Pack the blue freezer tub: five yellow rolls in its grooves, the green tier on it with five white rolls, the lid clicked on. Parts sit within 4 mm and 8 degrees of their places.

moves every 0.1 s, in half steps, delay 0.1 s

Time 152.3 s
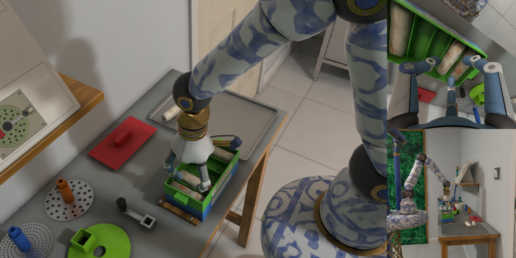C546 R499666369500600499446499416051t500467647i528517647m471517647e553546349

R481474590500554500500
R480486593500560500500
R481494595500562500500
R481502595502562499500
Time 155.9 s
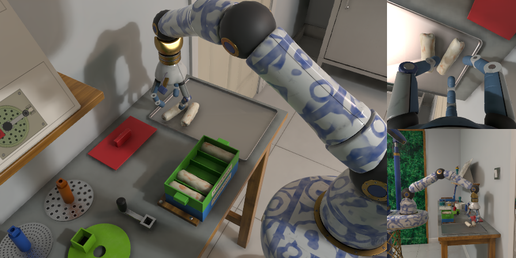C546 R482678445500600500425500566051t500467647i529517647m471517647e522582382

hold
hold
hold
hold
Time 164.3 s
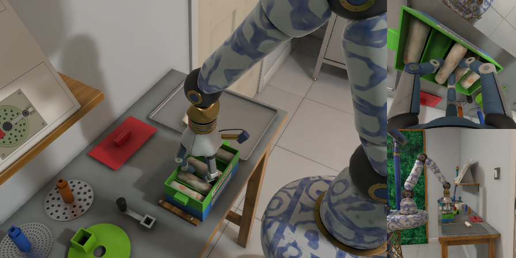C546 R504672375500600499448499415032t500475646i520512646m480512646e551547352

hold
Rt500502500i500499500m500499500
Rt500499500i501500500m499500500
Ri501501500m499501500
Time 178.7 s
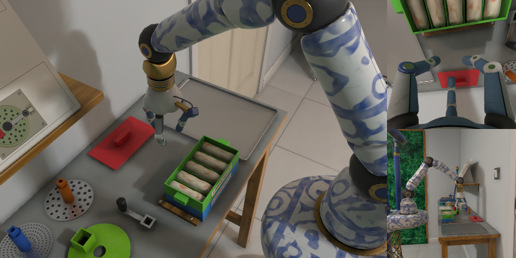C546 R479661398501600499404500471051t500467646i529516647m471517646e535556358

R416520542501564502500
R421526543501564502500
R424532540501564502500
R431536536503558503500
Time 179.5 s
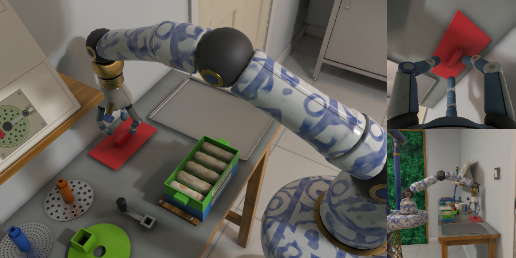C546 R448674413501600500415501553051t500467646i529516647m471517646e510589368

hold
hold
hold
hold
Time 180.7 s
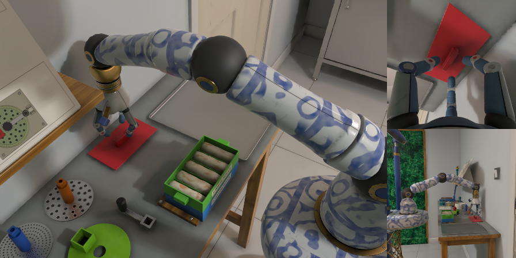C546 R447676414500600500416500555051t500467646i529516647m471517646e510591369

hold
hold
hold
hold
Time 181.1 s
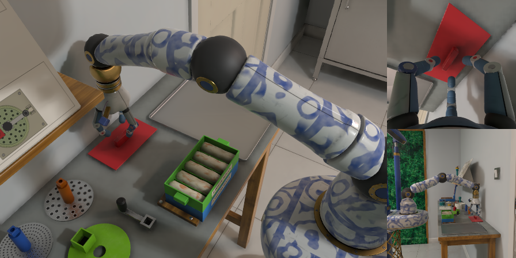C546 R447676414500600500416500555051t500467646i529516647m471517646e510591369

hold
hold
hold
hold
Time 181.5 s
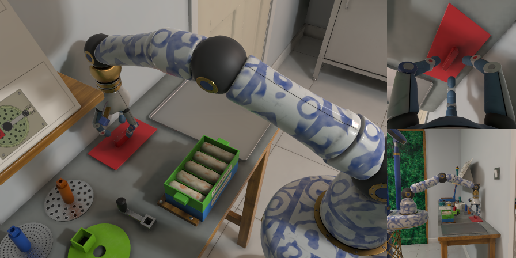C546 R447676414500600500416500555051t500467646i529516647m471517646e510591369

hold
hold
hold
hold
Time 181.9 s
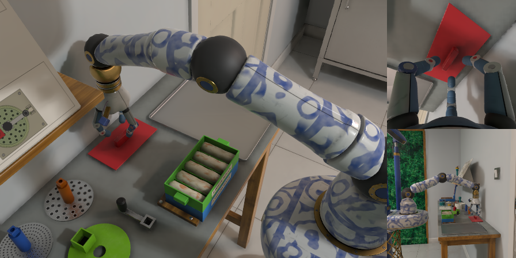C546 R447676414500600500416500555051t500467646i529516647m471517646e510591369

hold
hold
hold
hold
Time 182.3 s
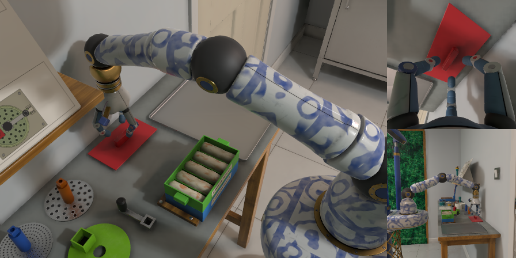C546 R447676414500600500416500555051t500467646i529516647m471517646e510591369

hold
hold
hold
R501518502t500503500i496498500m503498500
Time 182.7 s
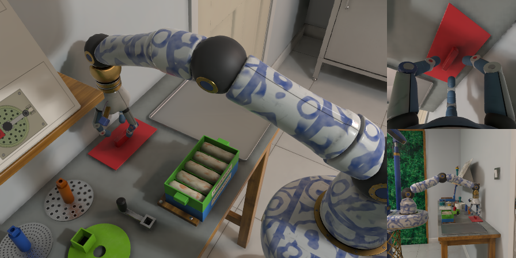C546 R447676414500600500416500555051t500467646i529516647m471517646e510591369

R501534502t500509500i491495500m508496500
R501540502t500511500i489494500m510494500
R502534499t500511500i489494500m510494500
R502520499t500511500i490494499m510494500
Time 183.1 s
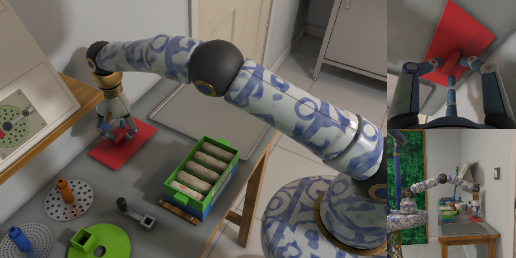C546 R447682415501600500416501555036t500474646i522513647m477513647e509593369

R500506500t500504500i495497499m504498500
R500500500t500502500i496498500m504497500
Rt500502499i497498499m502498499
Rt500504498i496497498m504497498
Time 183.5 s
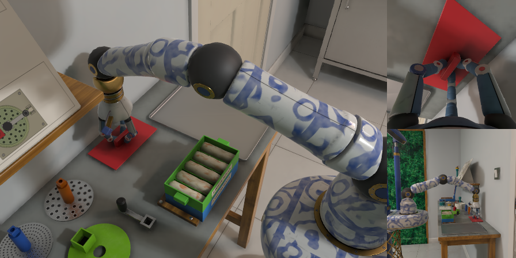C546 R447684414500600500416500555021t500481647i515509647m484509647e509594370

Rt500505498i496497498
hold
R500494500t500504499
R500472500i498496499m502497499
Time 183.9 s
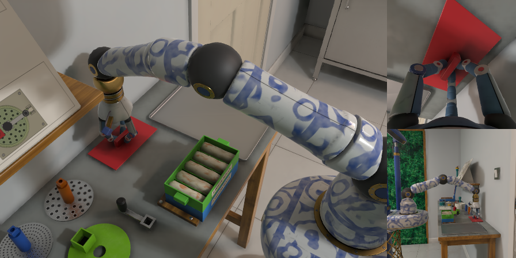C546 R447685414500600500416500555018t500482646i513509646m486509646e509594370

R503446497
R526430482i497497498m503498498
R551426467
R572434453e548400447
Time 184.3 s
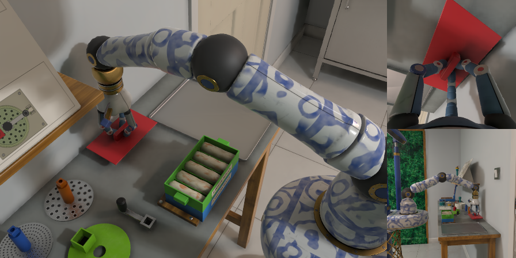C546 R451673412500600500416500555017t500482647i513508646m487509646e514581365

R584446445e557404443
R590458442499498498500m501498500
R594464441
R593470439
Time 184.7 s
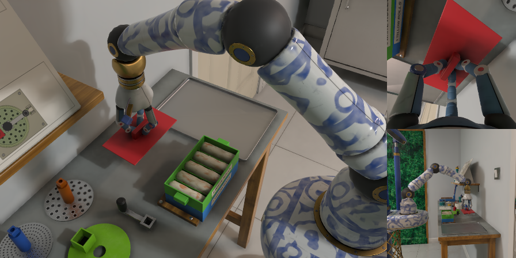C546 R466664402499600500416499554016t500482647i512508646m487509645e523566356

R595476438
R597484438499498498500
R595492438
R588502442t500505498i499497499m500497499
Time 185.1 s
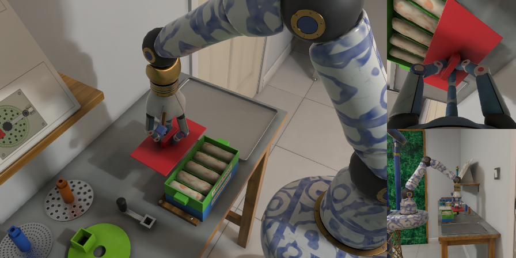C546 R488659387499600501415499553016t500482647i512508646m487509646e545549347

R577512449
R554520464
R535524478t500504498i498497499m502498499
R516516489
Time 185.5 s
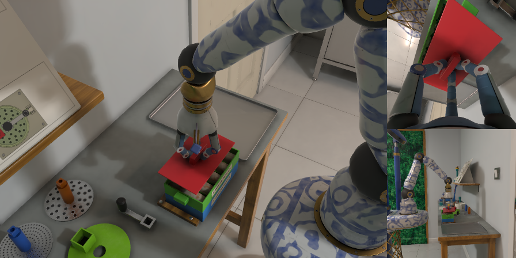C546 R502661379499600501415499553016t500482647i512508646m487508646e554546345

hold
hold
hold
hold
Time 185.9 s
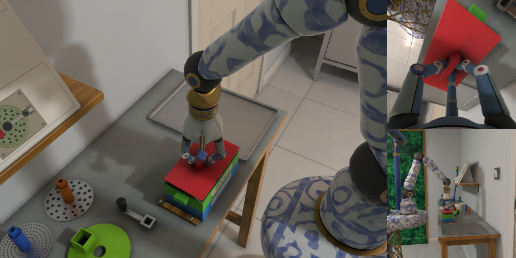C546 R504663377500600500415500553016t500482647i512508646m487508646e554545345

hold
hold
hold
hold
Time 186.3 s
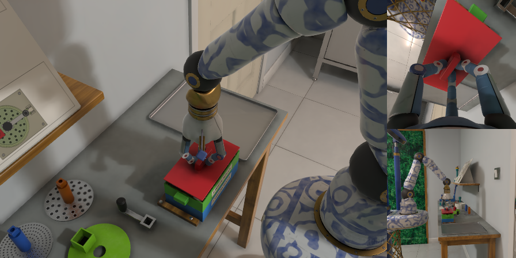C546 R504663377500600500415500553016t500482647i512508646m487508646e554546345

hold
hold
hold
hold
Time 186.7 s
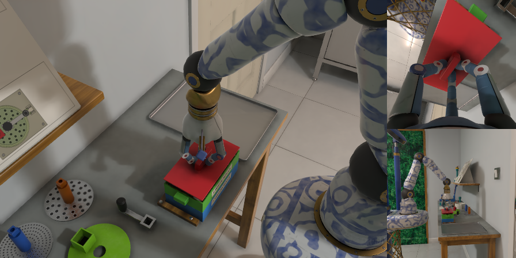C546 R504663377500600500415500553016t500482647i512508646m487508646e554546345

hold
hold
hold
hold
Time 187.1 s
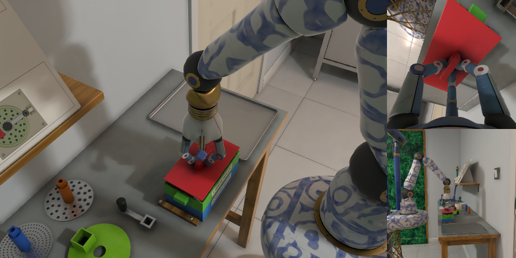C546 R504663377500600500415500553016t500482647i512508646m487508646e554546345

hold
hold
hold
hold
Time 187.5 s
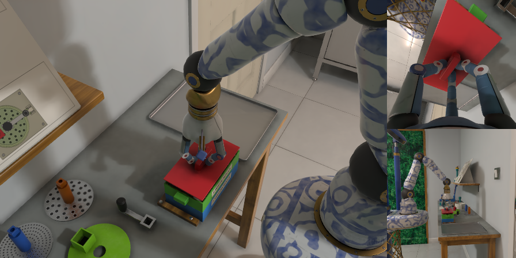C546 R504663377500600500415500553016t500482647i512508646m487508646e554546345

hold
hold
R500502500497498497500
R500504500494498493500
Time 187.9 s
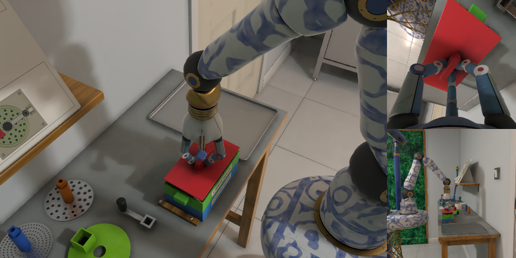C546 R504663377500600500415500553016t500482647i512508646m487508646e554546345

R498506501
R501506502
R502506499
R500506500
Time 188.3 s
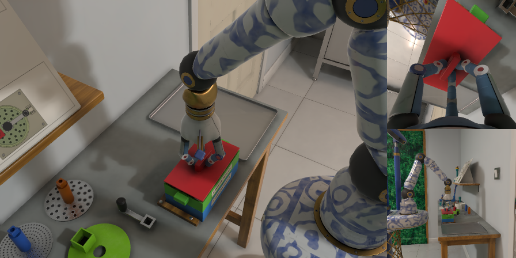C546 R504664377503600498415504552016t500482647i512508646m487508646e551547345

R500506500
R500506500
hold
hold
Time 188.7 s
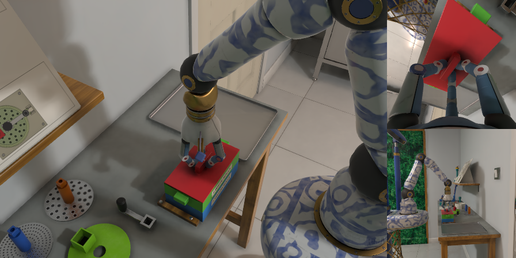C546 R504666377503600498415504552016t500482647i512508646m487509646e550547345

hold
hold
hold
hold
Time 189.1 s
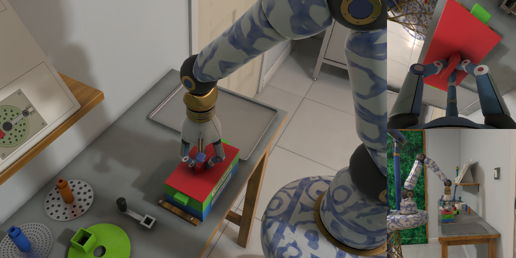C546 R504666377503600498415504552016t500482647i512508646m487509646e550547346

hold
hold
hold
hold
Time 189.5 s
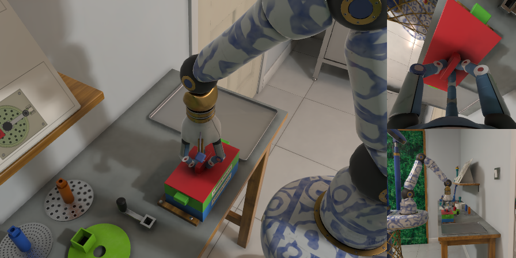C546 R504666377503600498415504552016t500482647i512508646m487509646e550547346

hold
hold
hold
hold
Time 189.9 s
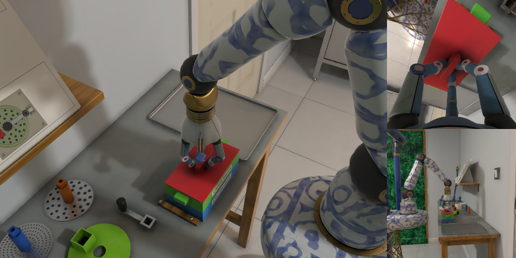C546 R504666377503600498415504552016t500482647i512508646m487509646e550547346

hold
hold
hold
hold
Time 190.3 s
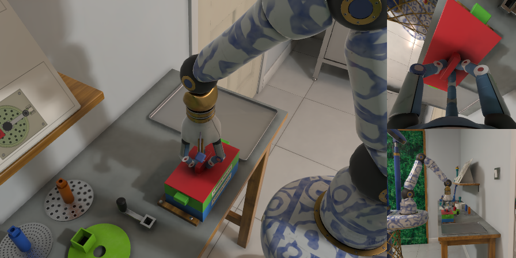C546 R504666377503600498415504552016t500482647i512508646m487509646e550547346

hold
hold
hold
R500504500503500503500
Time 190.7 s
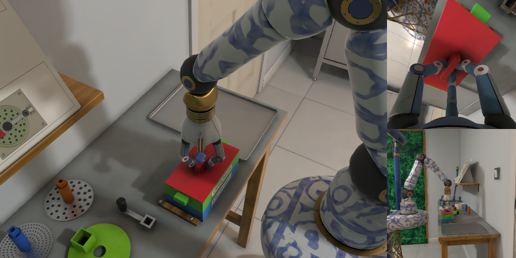C546 R504666377503600498415504552016t500482647i512508646m487509646e550547346

R500510500504500505500
R502514499504500505500
R500516500
R500520500
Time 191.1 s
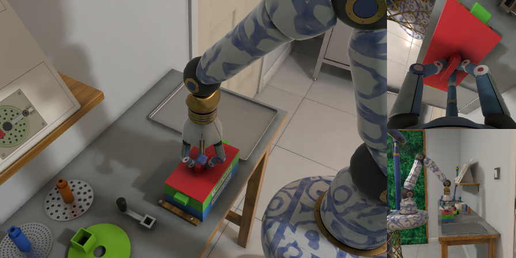C546 R504666377500600500415500552015t500482646i511509646m488509645e551546345

R498524501
R498526501
hold
R498526501
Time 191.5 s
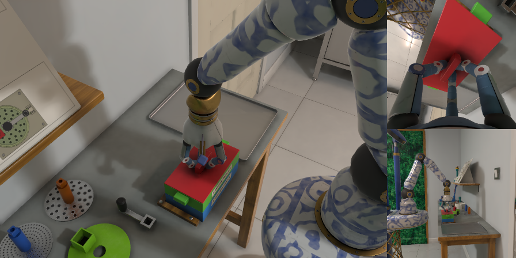C546 R504667377500600499415500552015t500482645i511509645m488509645e550547345

R500524500
R500516500
R500506500
R500498500
